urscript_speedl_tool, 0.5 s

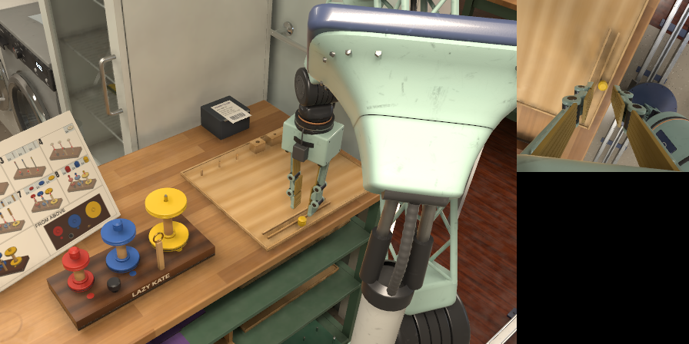R 154 926 1064, 0 100 0, 82 0 -57, 37. Base. Camera 1012, 2 62 79, 100 -4 0

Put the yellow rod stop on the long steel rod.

speedl(in_tool([0.002, 0.000, 0.080, 0.00, 0.00, 0.00]), a=5)
rq_move(202)
set_base([0.000, 0.000, 0.000])
